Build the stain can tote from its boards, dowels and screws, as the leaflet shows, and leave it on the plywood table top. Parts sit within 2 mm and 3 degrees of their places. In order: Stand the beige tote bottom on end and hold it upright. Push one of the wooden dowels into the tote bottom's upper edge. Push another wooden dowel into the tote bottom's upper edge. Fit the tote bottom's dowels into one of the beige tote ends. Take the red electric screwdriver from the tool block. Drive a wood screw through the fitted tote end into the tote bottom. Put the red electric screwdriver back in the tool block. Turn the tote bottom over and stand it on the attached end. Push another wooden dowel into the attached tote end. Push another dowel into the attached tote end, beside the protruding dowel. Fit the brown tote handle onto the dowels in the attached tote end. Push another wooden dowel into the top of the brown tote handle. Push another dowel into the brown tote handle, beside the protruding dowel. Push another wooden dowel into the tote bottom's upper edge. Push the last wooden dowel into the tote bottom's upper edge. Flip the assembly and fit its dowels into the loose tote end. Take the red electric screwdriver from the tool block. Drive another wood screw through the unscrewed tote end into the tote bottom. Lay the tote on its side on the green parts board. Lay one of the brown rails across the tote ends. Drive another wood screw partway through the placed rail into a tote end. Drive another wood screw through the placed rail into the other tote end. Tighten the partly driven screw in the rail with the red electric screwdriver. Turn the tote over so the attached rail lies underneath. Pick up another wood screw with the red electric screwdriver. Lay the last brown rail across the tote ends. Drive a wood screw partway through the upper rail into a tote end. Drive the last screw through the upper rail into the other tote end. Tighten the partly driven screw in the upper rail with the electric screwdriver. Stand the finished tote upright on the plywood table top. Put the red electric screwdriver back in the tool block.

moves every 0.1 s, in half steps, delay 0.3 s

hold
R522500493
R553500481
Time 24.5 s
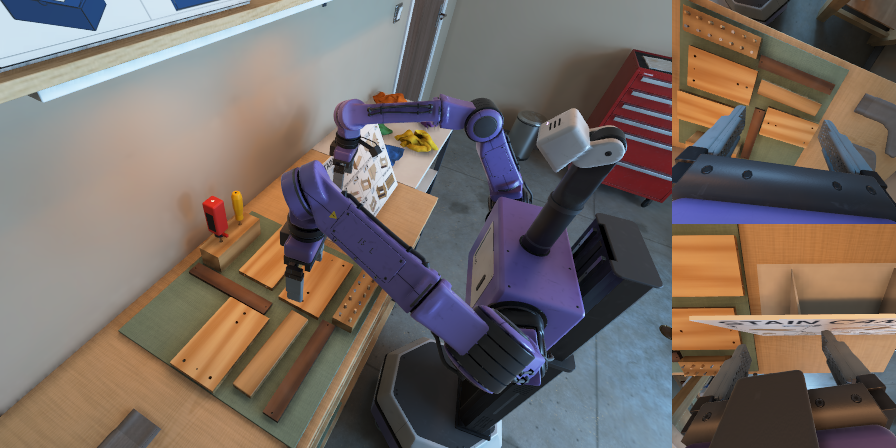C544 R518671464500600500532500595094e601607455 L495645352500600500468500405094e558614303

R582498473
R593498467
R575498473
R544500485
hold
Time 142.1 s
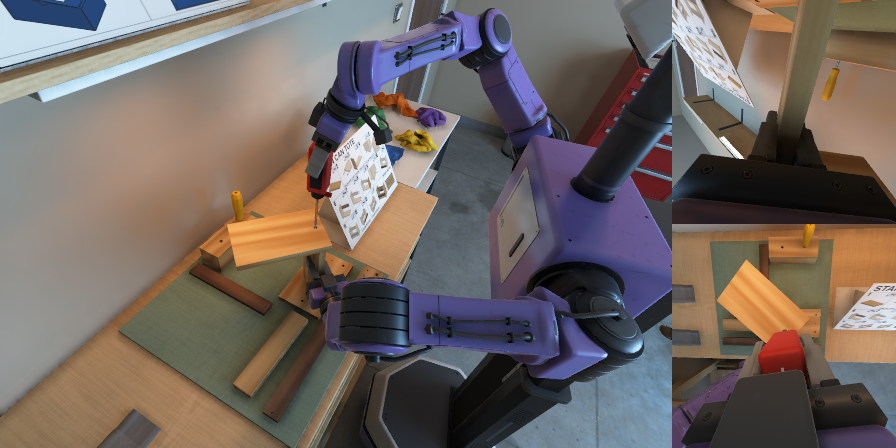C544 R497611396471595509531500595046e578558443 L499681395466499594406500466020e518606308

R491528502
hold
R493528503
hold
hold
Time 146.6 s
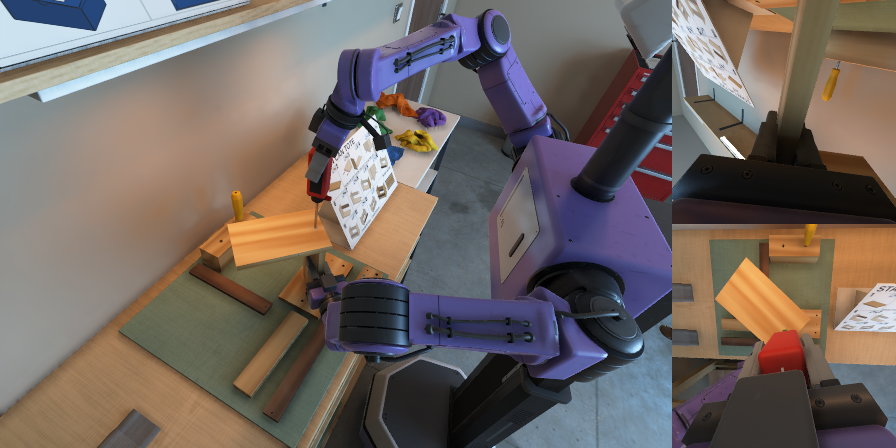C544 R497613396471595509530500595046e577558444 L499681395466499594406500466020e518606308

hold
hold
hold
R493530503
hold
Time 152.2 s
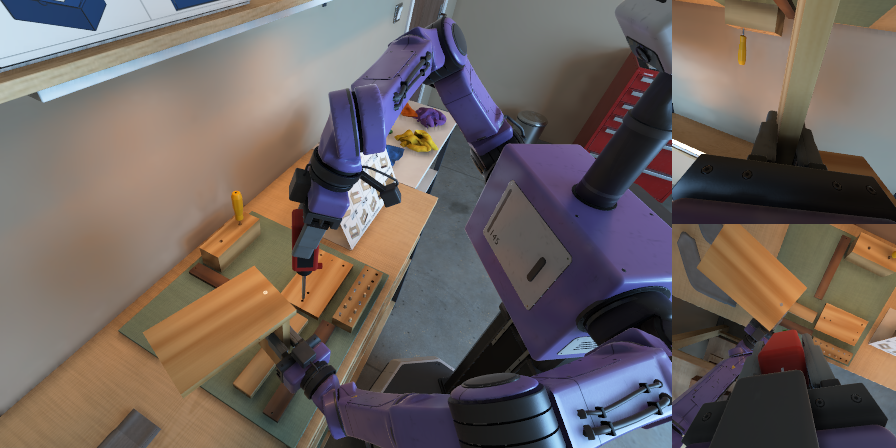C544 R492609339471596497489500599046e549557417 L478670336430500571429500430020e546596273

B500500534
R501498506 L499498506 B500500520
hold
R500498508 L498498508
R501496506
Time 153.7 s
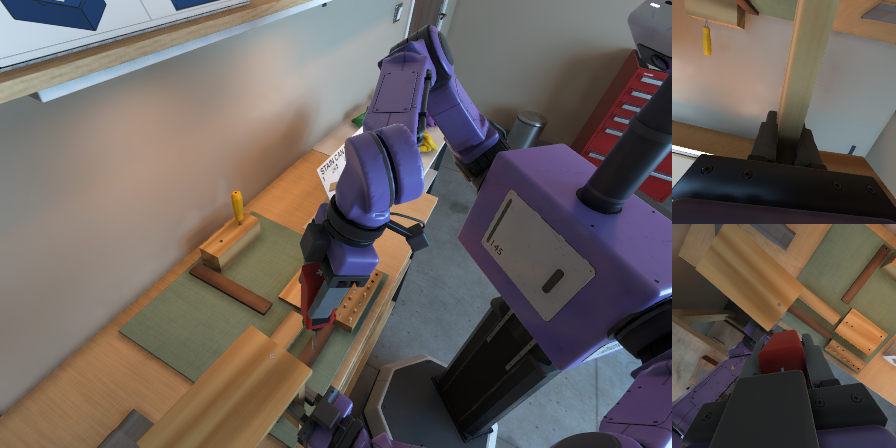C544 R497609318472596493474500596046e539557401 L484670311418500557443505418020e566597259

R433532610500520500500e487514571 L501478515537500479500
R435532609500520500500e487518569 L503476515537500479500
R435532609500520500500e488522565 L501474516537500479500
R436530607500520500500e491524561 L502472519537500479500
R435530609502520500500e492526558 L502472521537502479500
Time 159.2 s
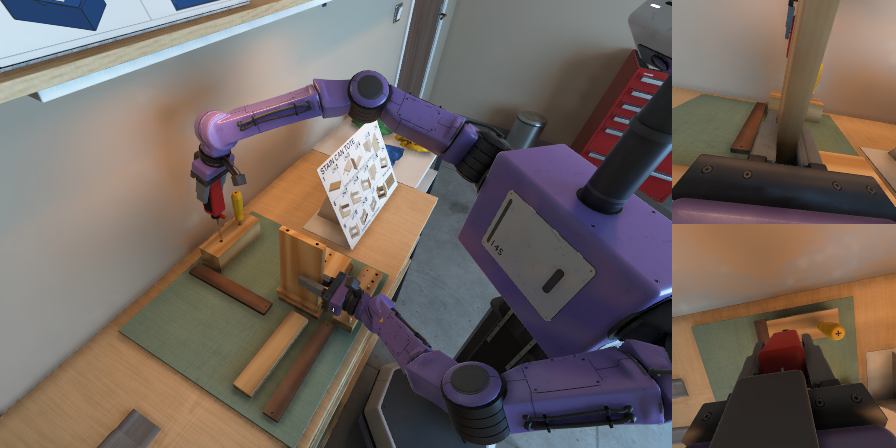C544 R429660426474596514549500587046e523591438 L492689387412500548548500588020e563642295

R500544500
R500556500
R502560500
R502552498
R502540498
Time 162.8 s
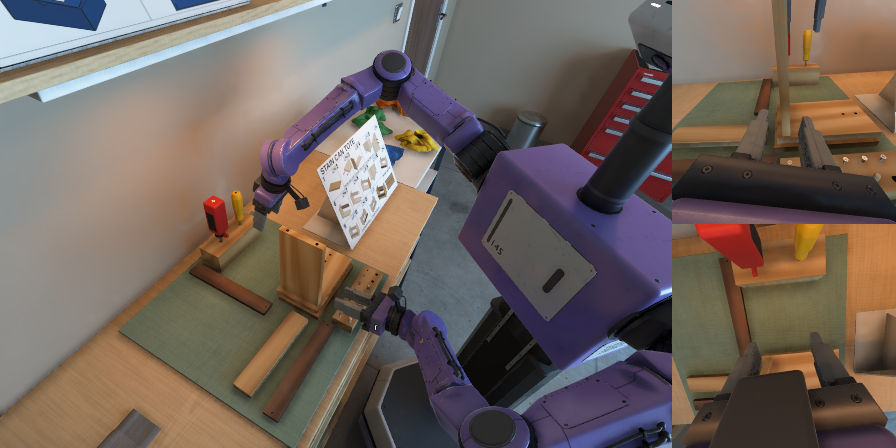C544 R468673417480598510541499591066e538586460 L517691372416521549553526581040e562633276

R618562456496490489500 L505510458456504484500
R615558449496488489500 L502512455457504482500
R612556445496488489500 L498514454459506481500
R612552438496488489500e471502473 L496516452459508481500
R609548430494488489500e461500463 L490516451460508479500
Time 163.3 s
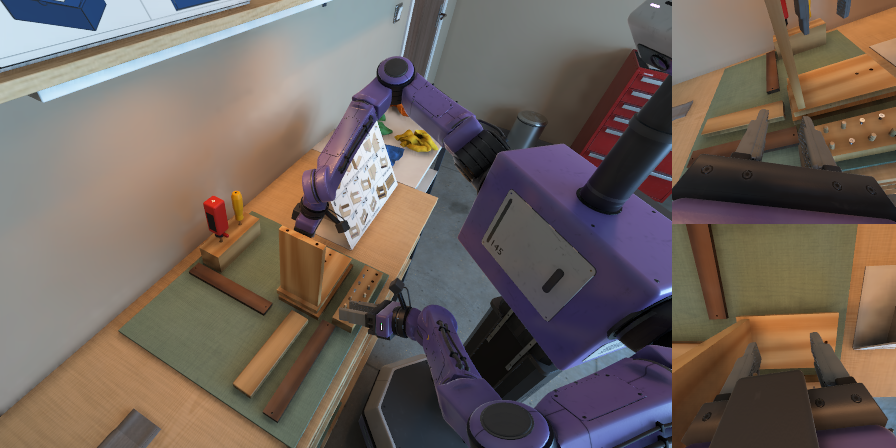C544 R494687409486599506534499594066e543592467 L520693363420544541559545567040e559621273

R604542418495488487500e448500448 L489518448462510477500
R596538415495488487500 L486520450463512473500
R573544426494488489500 L485522448465514472500
R548550447494490490500 L480522449467516472500
R525540471495494493500 L480522451469518473500
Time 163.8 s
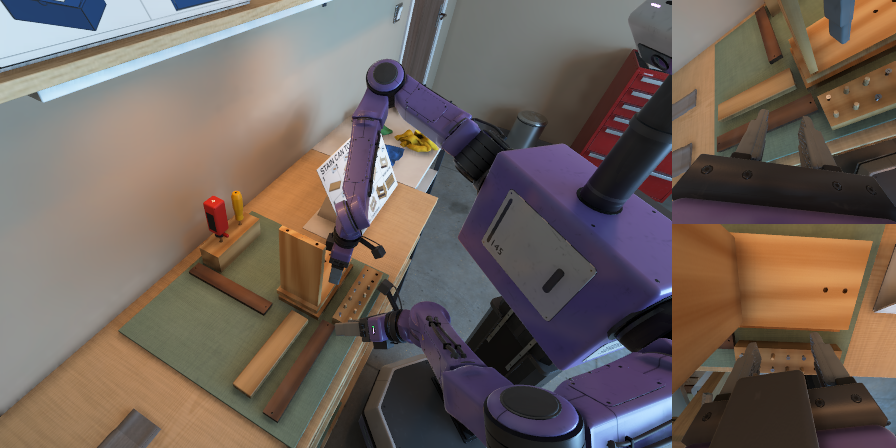C544 R518697395494600503526499597066e537592460 L518696353430566529570553548040e558607273

L477522454469520473500
L477524456471522471500
L474522458473522472500
L474522460475524472500e497468553
L471520463477526473500e496482546
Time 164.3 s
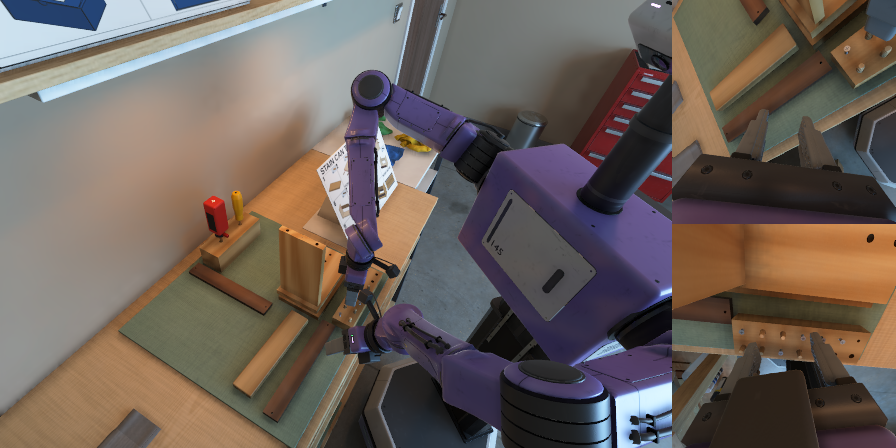C544 R526705386500600500521500598066e527594449 L514701342449584518585546525040e559595276

L470518469479530473500
L471516475481532473500
L474516478483534476500
L476516480485536476500
L477514485487538477500
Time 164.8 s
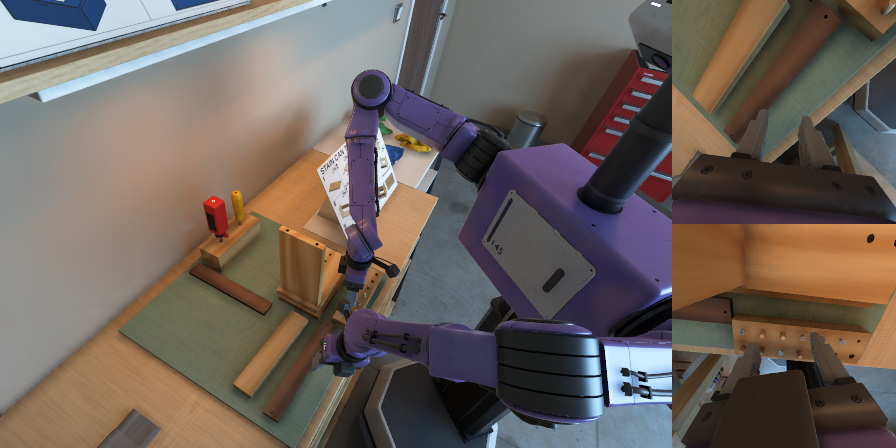C544 R526705386500600500521500598066e527594449 L507706334470595510595530500040e558589286

L478512489486540479500
L479510495488540481500
L480508500490542481500
L485506501491538484500
R500500500 L490502500493534486500
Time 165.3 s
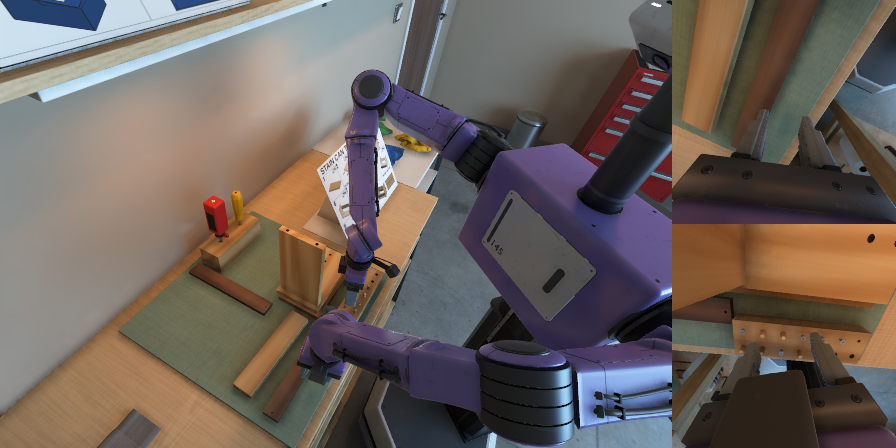C544 R526705386500600500521500598066e527594449 L502709330489599505595512472040e556600284

L496500501493522492500
L498500500497512497500
hold
hold
hold
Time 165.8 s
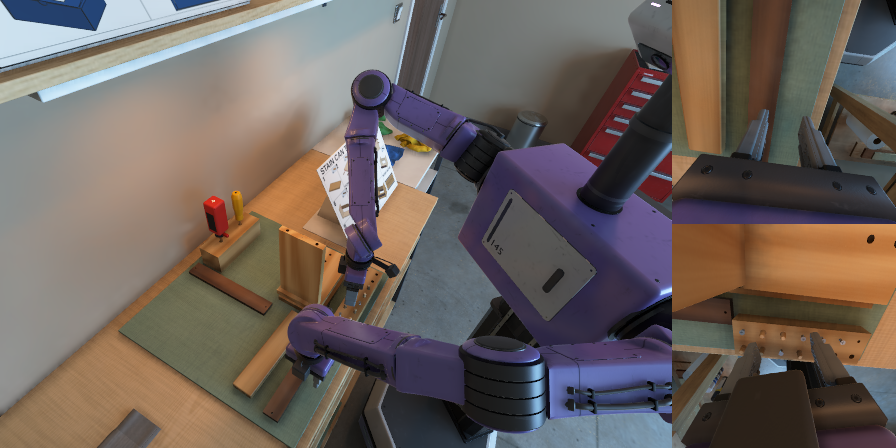C544 R526705386500600500521500598066e527594449 L499710330500600500586500449040e555607289

hold
hold
L498500498
hold
L498500498
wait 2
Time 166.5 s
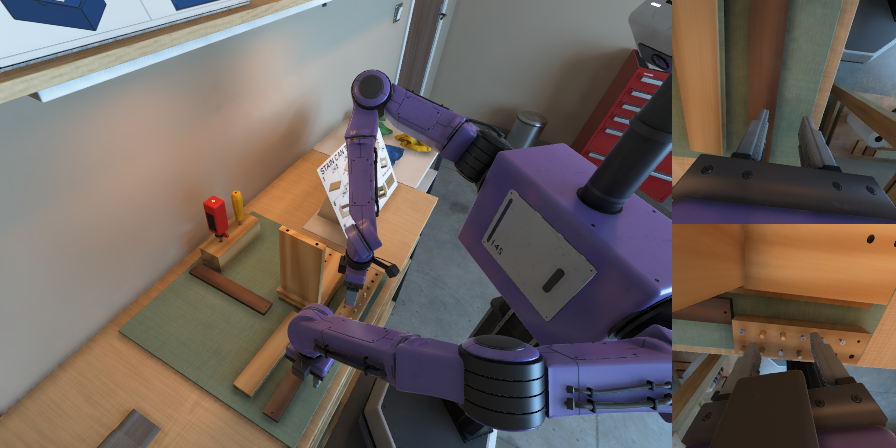C544 R526705386500600500521500598066e527594449 L499710330500600500586500448040e555607289

hold
R500500500500500500460
R500500500500500500460
R500500500500500500460
R500500500500500500488
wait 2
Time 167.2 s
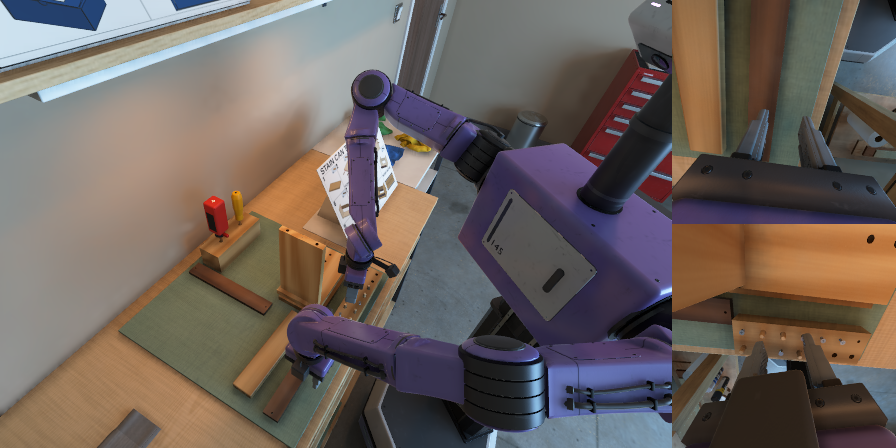C544 R526705386500600500521500598033e527594449 L499710330500600500586500448040e555607289

R502506500
R502520500
R502532500
R500538500
R500530500e492524490
hold
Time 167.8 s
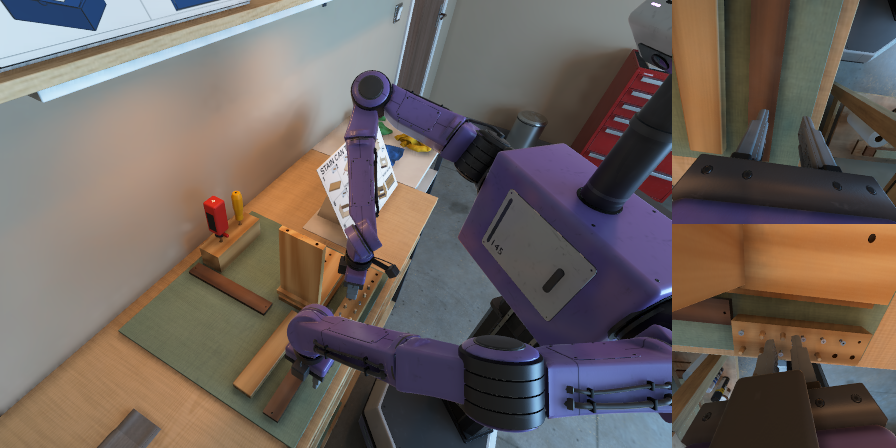C544 R526706386500600500521500598021e527595448 L499710330500600500586500448040e555607289

L500500500
R500500500
hold
hold
R500500500500500500479
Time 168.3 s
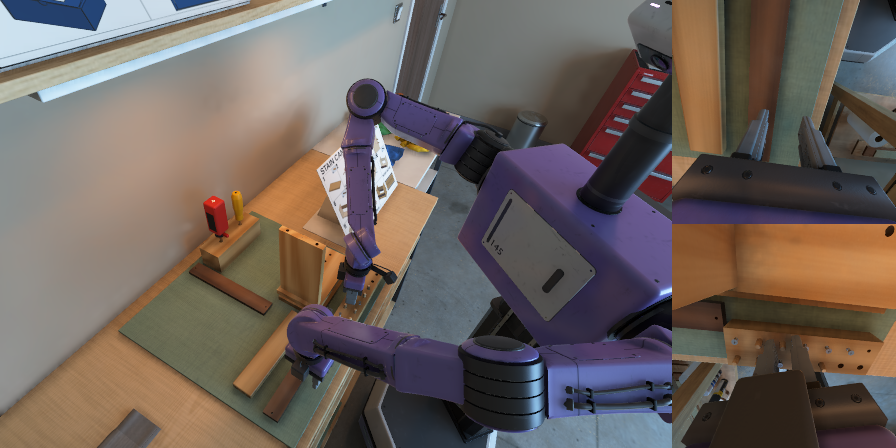C544 R526712386500600500521500598021e525598447 L499710330500600500586500448040e555607289

hold
hold
hold
hold
hold
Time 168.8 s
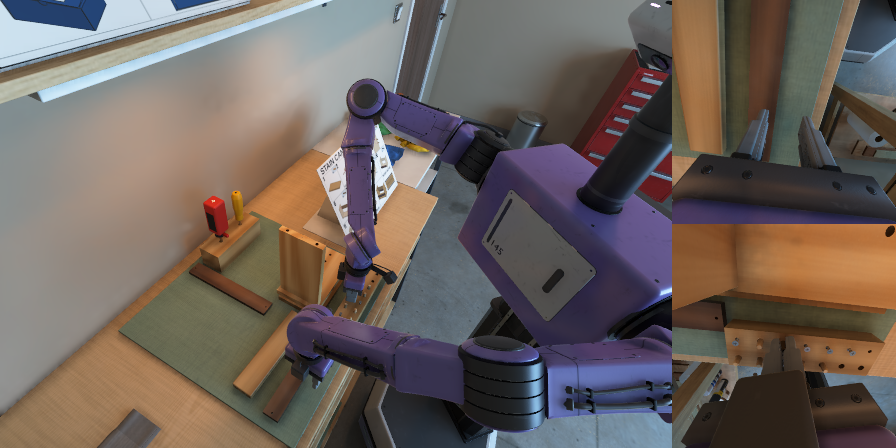C544 R526712386500600500521500598006e525599447 L499710330500600500586500448040e555608289

hold
hold
hold
R500476500
R500452502
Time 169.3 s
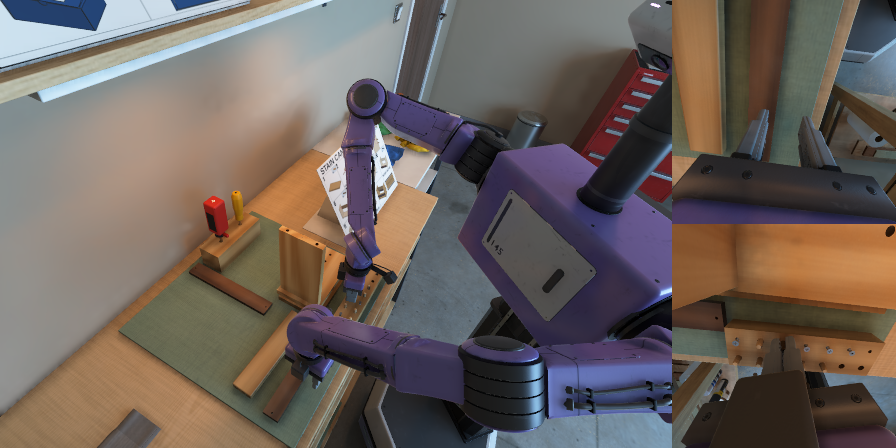C544 R526712386500600500521500598006e525599447 L499710330500600500586500448040e555608289

R491430514
R483426533e550468564
R468436561502500500500e566484582
R457450583e582504596
R450466598e590526595
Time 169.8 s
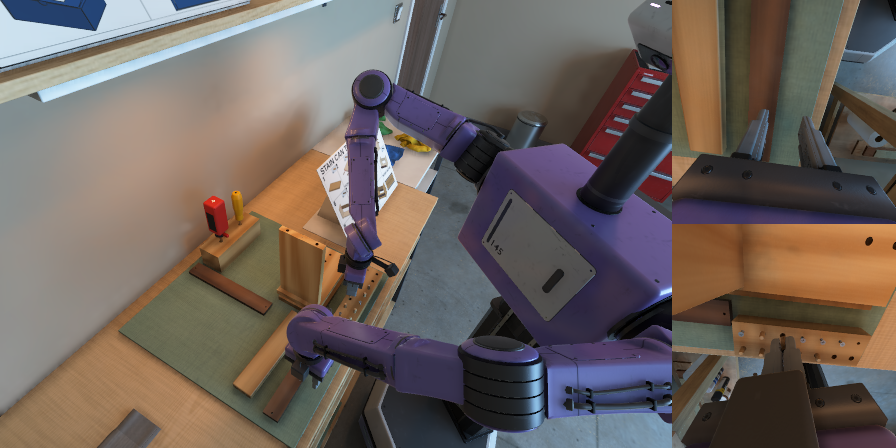C544 R526704387500600499520501598006e528595450 L499710330500600500586500448040e555608289

R447478603e595548590
R447492603
R450508598
R463534576
R477554550
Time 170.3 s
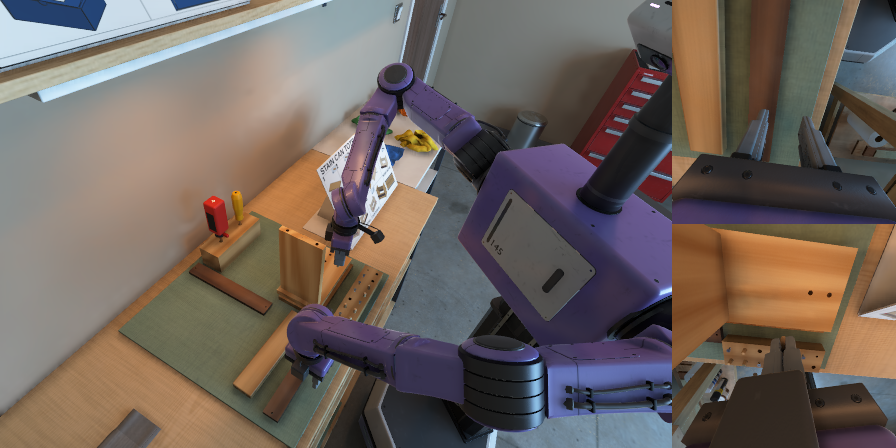C544 R516694406500600499521501598006e546597470 L499710330500600500586500448040e555608289

R489546524
R494526509
hold
hold
hold
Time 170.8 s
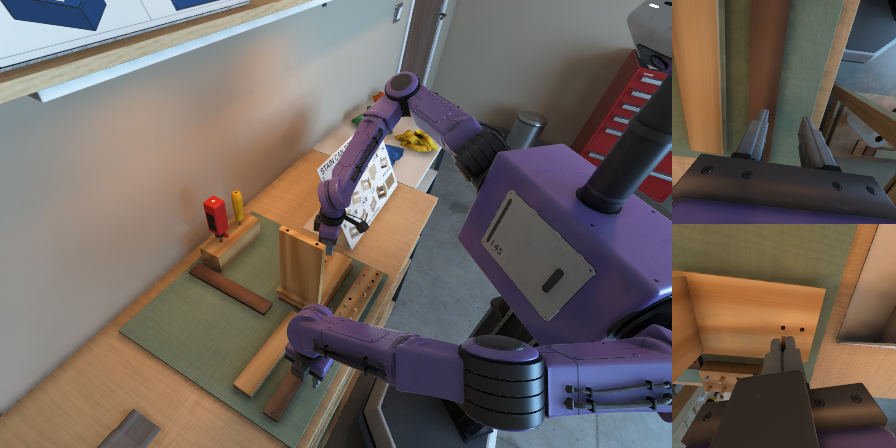C544 R509702418500600500521500598006e553604476 L499710330500600500586500448040e555608289

R500508500
R500516500
R500524500
R500526500
R500524500
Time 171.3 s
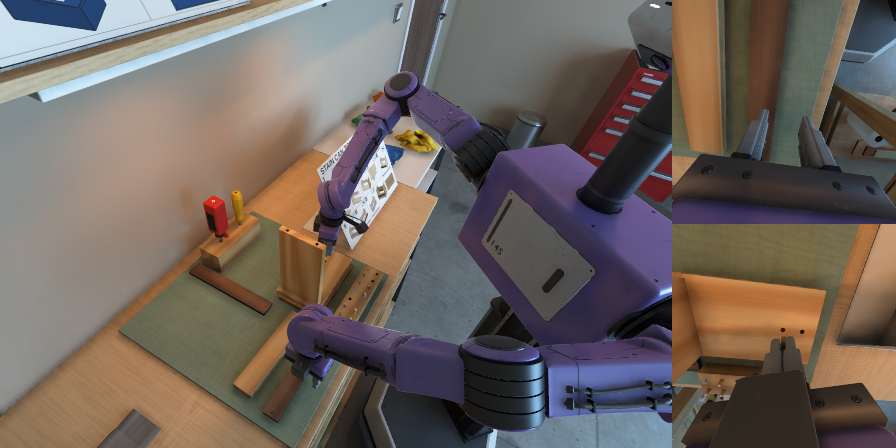C544 R509703418500600500521500598006e553604476 L499710330500600500586500448040e555608289

R500520500
R500516500
R500514500
R498510500
R502510500
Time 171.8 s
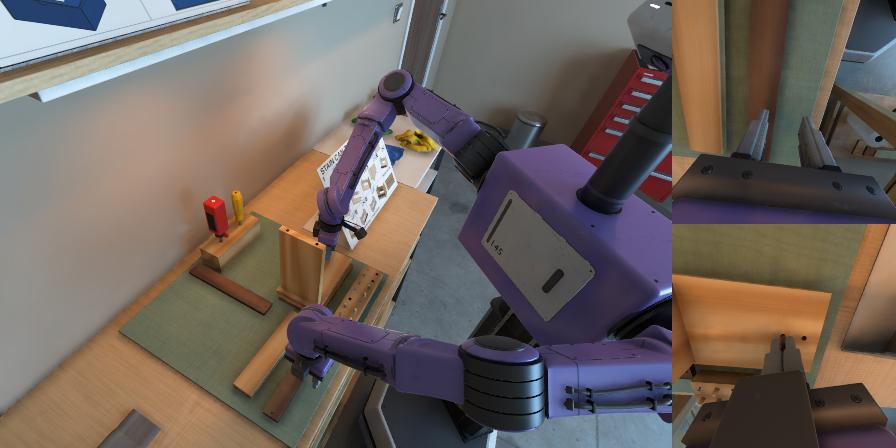C544 R509708418500600500521500598006e548602473 L499710330500600500586500448040e555608289

R502508500
hold
hold
R502512500
R502518500
R500522502
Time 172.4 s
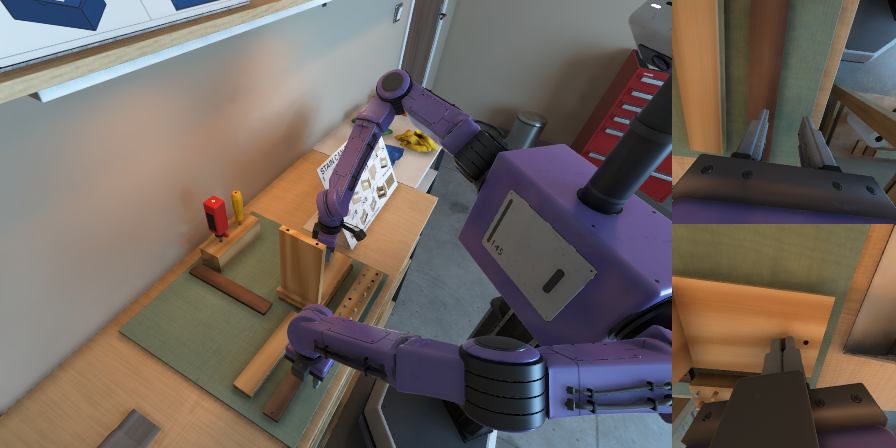C544 R509709418499600500521500598006e547601471 L499710330500600500586500448040e555608289

R500522502
R500520502
hold
hold
R502506502498500498515
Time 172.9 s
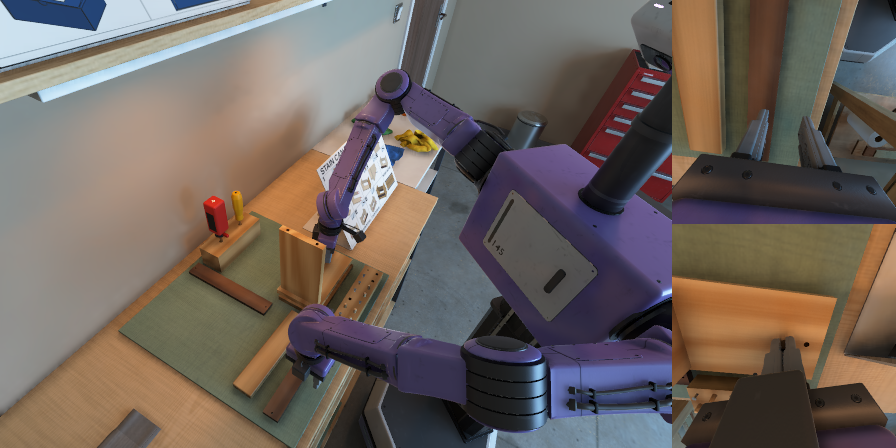C544 R509710418499600500520500598006e545601470 L499710330500600500586500448040e555608289

R504494501
R509464496e535510526
R519436486e552516536
R546438459e532508521
R570460431e492486492
R583484410e447460460
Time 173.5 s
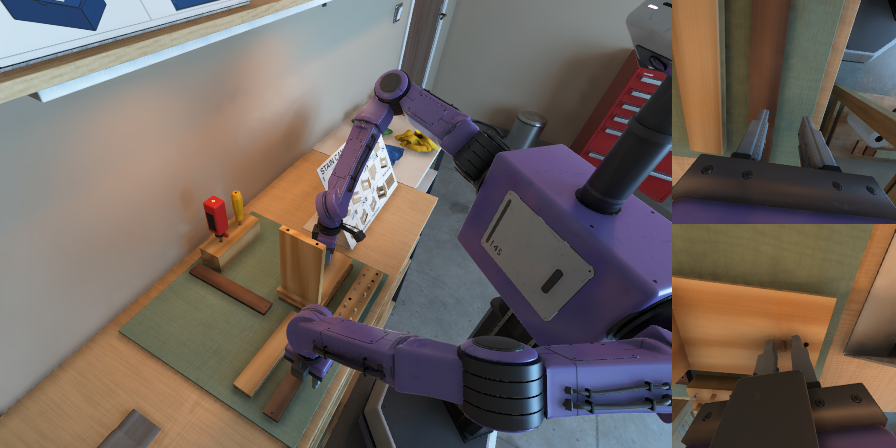C544 R509710418500600500520500598021e547602472 L499710330500600500586500448040e555608289

R585498400e422450436
R586500398e413460418
R585498402e417470412
R570510421e430490419
R553526446
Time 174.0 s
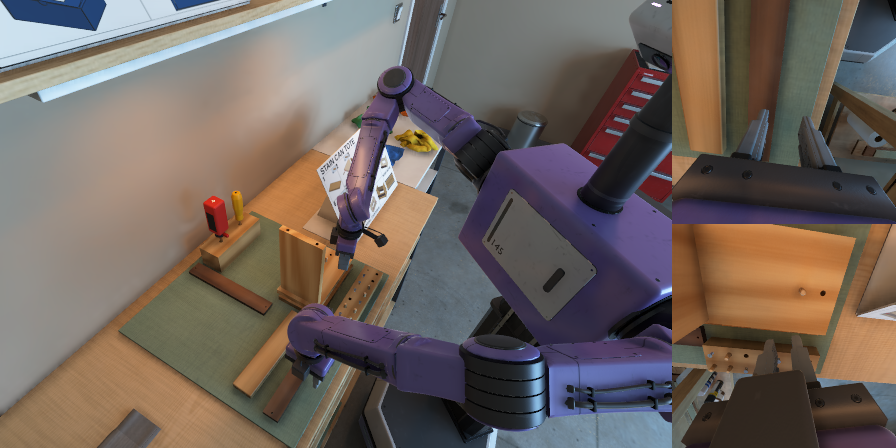C544 R522701405500600500520500598021e545598469 L499710330500600500586500448040e555607289

R529528471
hold
hold
hold
hold
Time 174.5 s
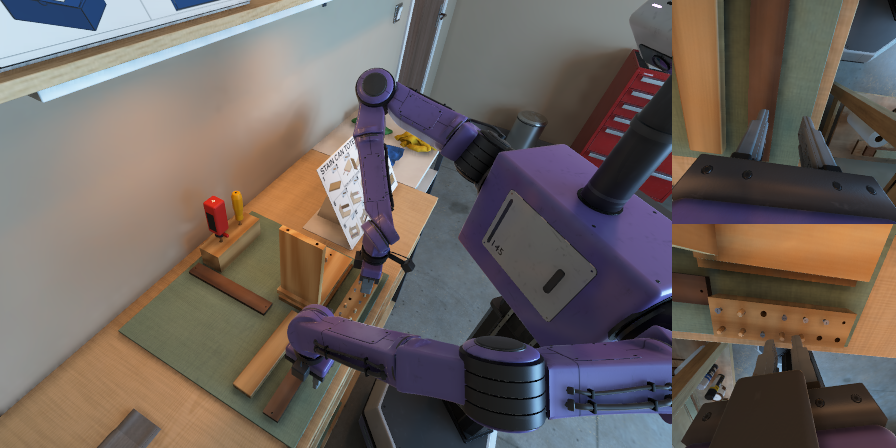C544 R537704389500600501520499598021e530595453 L499710330500600500586500448040e555608289

R500514500
R500528502
R502538502
R502536500
R502524500
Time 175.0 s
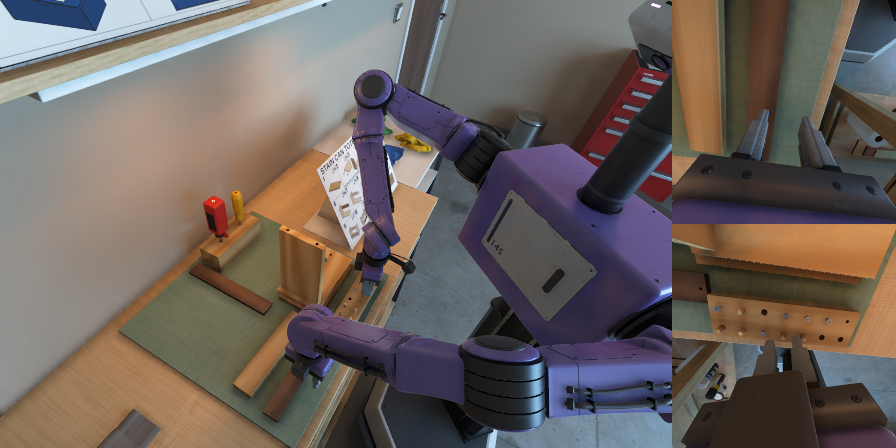C544 R537705389500600500520500598021e529596453 L499710330500600500586500448040e555608289

hold
hold
R500500500
hold
hold
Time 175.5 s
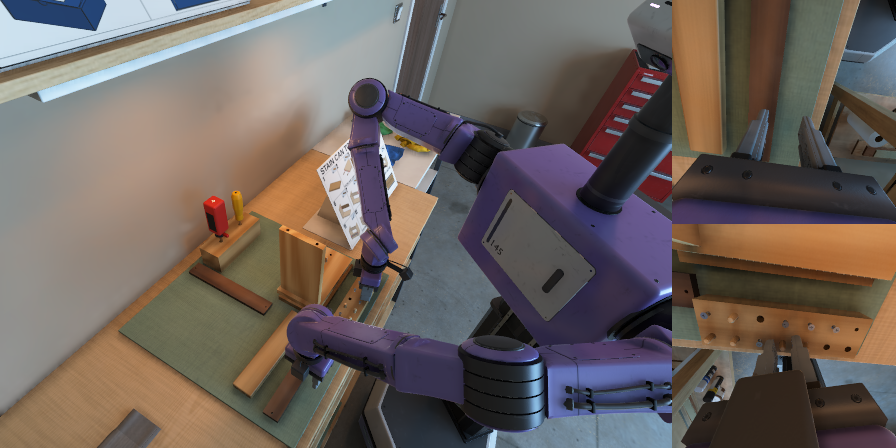C544 R537712389500600500520500598021e527599450 L499710330500600500586500448040e555608289

hold
R500500500500500500479
hold
hold
hold
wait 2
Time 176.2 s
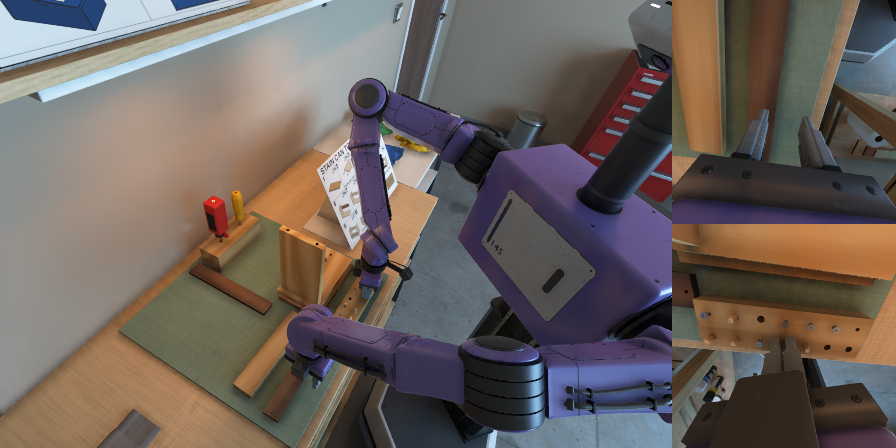C544 R537712389500600500520500598006e527599450 L499710330500600500586500448040e555608289

hold
R500474500
R496450501e521472527
R479428512500500498500e539462545
R458428526499500496500e553466559
R438442550499498494500e569482578
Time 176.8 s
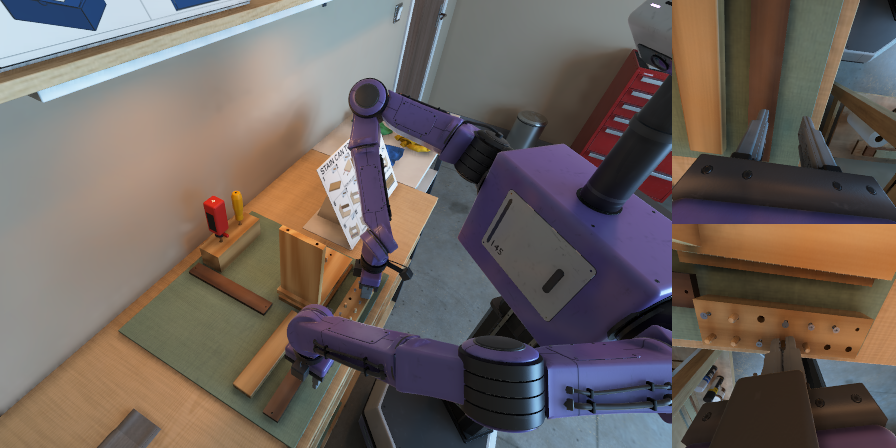C544 R537711389500600500520500598006e527599450 L499710330500600500586500448040e555608289

R425462572499498494500e579508587
R426480594
R430492606
R444500607502502500500
R456508601502500502500e625646566
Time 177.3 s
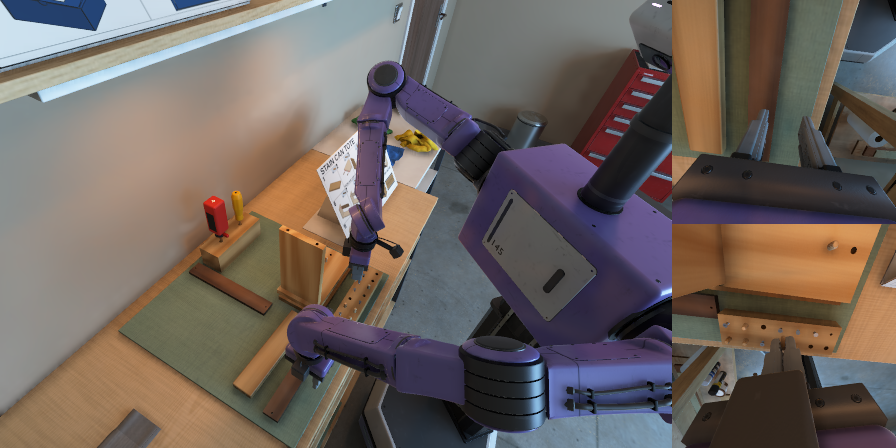C544 R527698396503600498520501598006e540594464 L499710330500600500586500448040e555608289

R468518589503500505500e619650544
R478532581505502505500e598620521
R488534563505502505500e560566505
R494524536
R497510514503500503500
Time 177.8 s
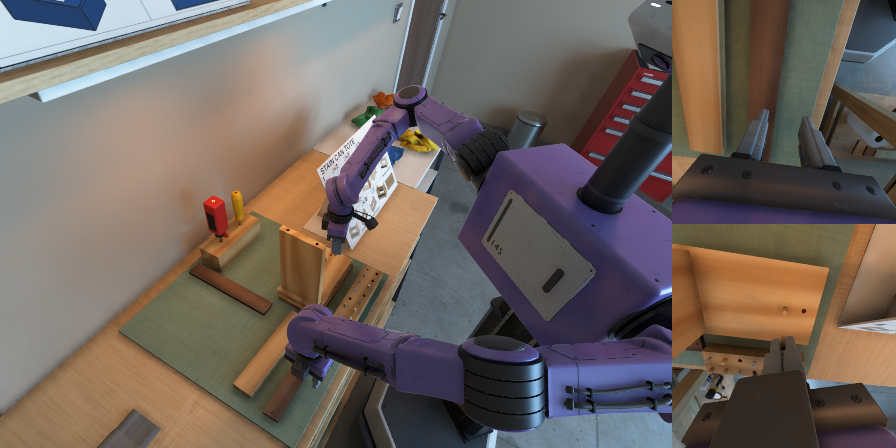C544 R515697417502600497519502598006e564617481 L499710330500600500586500448040e555608289

hold
hold
hold
R500508500
R500518500
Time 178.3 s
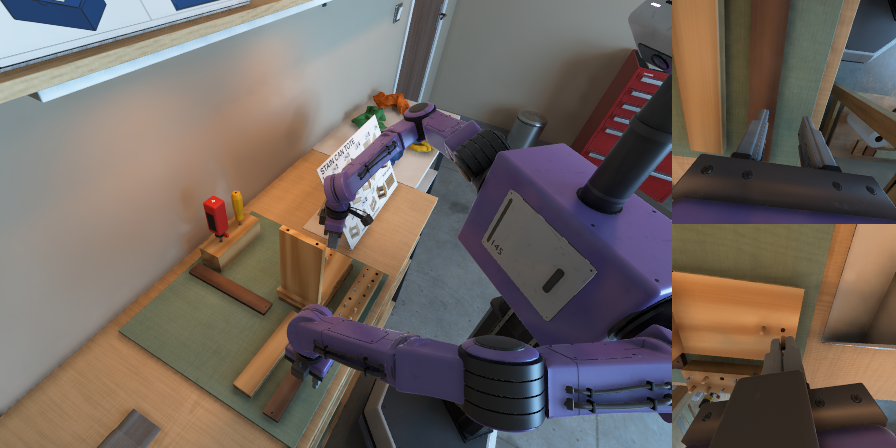C544 R513702425500600500520500598006e572625481 L499710330500600500586500448040e555608289

R500524498
R500524498
R500522498
R500520500e496502499
R500516500e497506497
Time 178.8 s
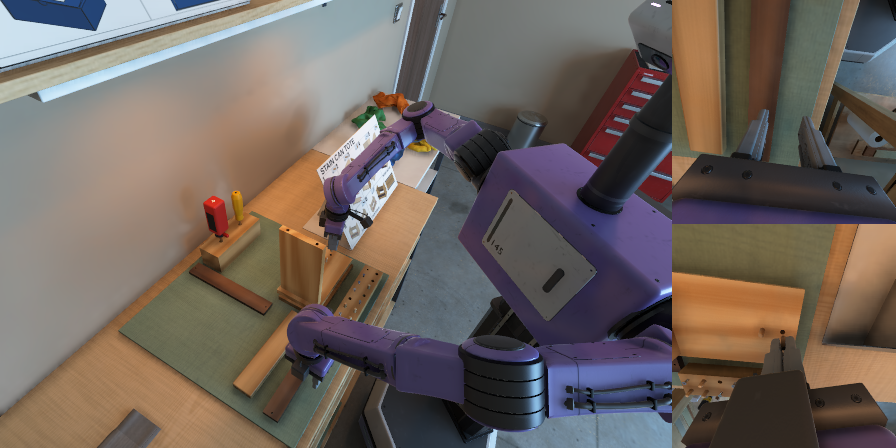C544 R513704425500600500520500598006e570624481 L499710330500600500586500448040e555608289

R500514500e500504500
R500512500
R500510500
hold
R500508500
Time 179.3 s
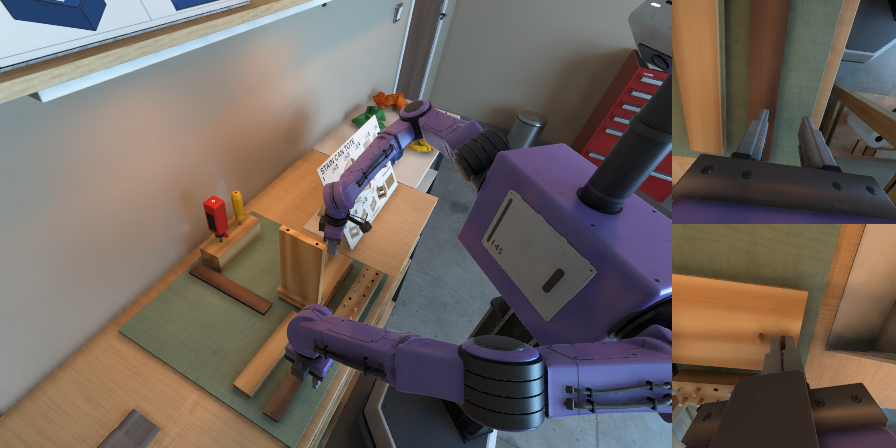C544 R513708425500600500520500598006e569624481 L499710330500600500586500448040e555608289

hold
hold
hold
R500512502
R500518502
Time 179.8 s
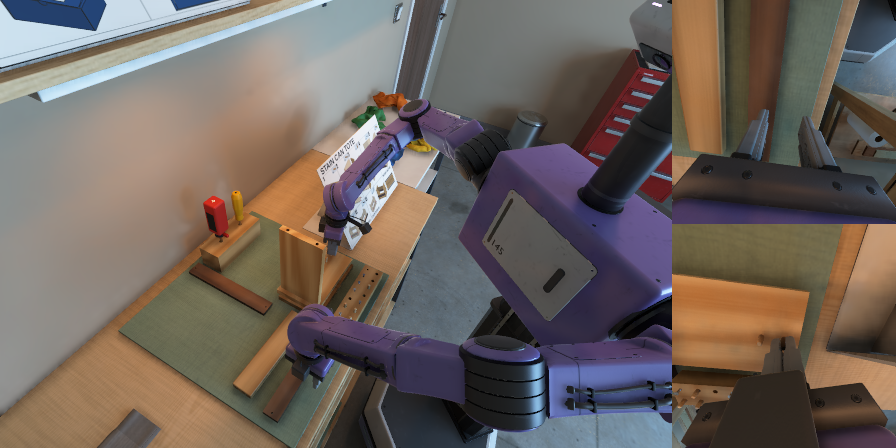C544 R513709425500600500520500598006e568623481 L499710330500600500586500448040e555608289

R500522502
R500522502
R500520502
hold
R500518502
hold
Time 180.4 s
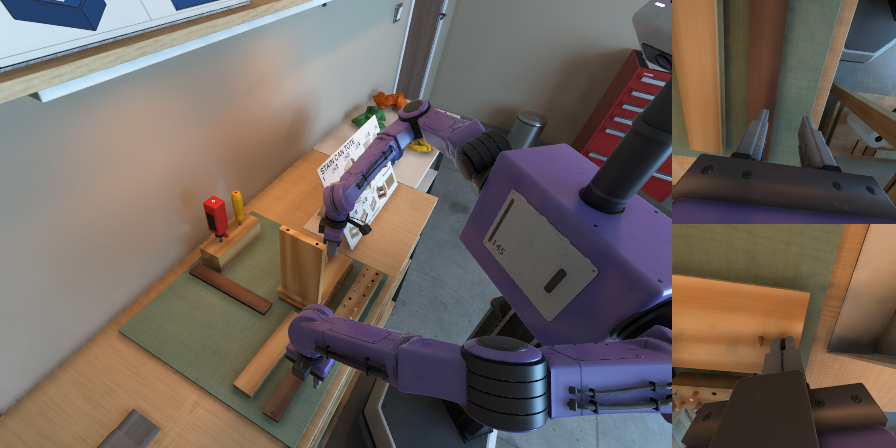C544 R513710425499600500520500598006e567624481 L499710330500600500586500448040e555608289

hold
R502506502498500498515
R502494500
R500470500
R500446498
R504454499
R504474499
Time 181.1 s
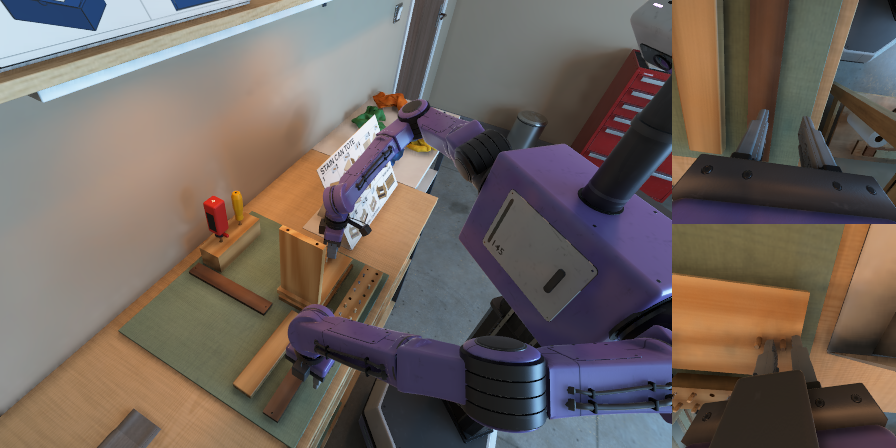C544 R513711425500600500520500598021e567623481 L499710330500600500586500448040e555608289

hold
hold
hold
R500474500 L529490508
R502448500 L560478517
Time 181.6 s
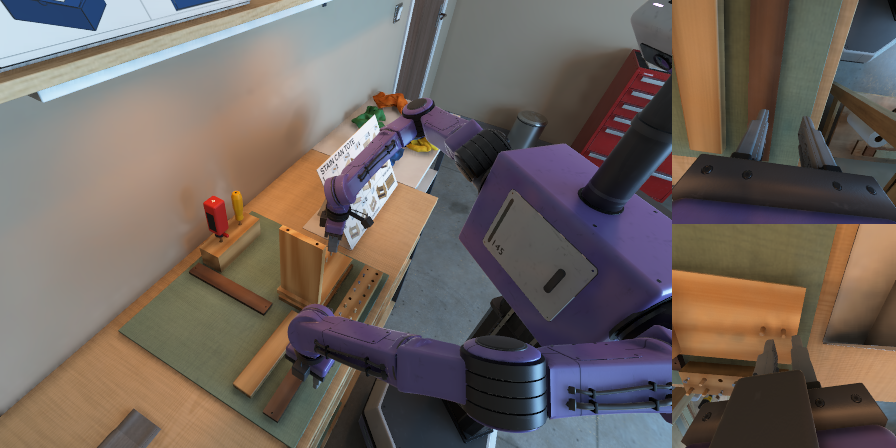C544 R514704425500600500520500598021e570623482 L499710330500600500586500448040e555607289

R502430500 L590466528e508428483
R502434500 L603460533e512418490
R502454500 L611458536
R500478500 L611460534
L600464532
